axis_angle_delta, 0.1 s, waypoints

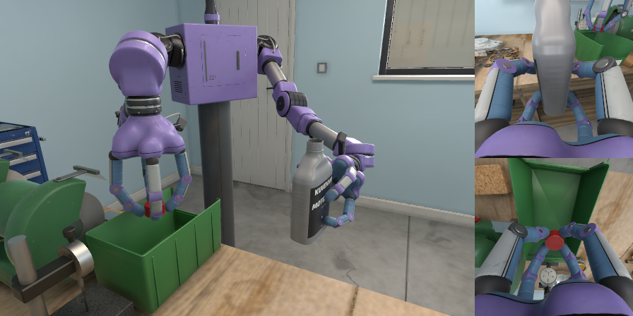R 667 -523 153, 2 -3 -100, 97 -22 2, 34, tips 0 -26 178, 28 0 179, 0 28 179, -26 0 179. L 779 -185 100, 26 -95 -17, -64 -30 70, 75, tips 0 48 178, 47 -3 177, 1 -47 178, -49 0 178. Camera 1202 -678 421, -79 53 -31, 56 83 -3

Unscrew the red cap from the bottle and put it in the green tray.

right position: -0.4 -0.5 -0.3; rotation: 0.03 0.06 -1.00 3.8; gripper: 1.9; thumb: 0.1 0.6 -0.3; index: -1.2 0.0 -0.6; middle: -0.2 -1.4 -0.6; ring: 1.1 0.4 -0.5
left position: 0.0 0.0 0.1; rotation: -0.93 -0.36 -0.01 0.4; gripper: 6.0; thumb: 0.0 -1.1 -0.4; index: -1.3 1.3 -0.5; middle: -1.1 1.8 -0.7; ring: 1.5 -1.1 -0.5
